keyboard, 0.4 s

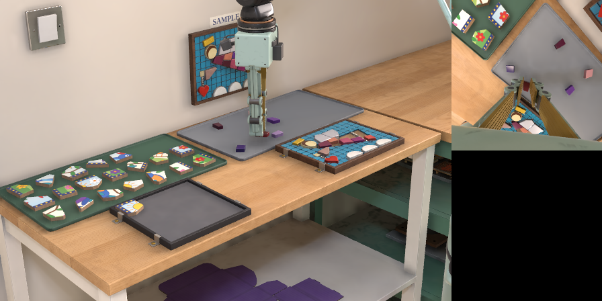R 63 671 1720, 0 100 0, 24 0 97, 19. Camera 723, -1 39 92, 100 2 0

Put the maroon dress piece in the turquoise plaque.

> d57 r17 w5 e31 x4
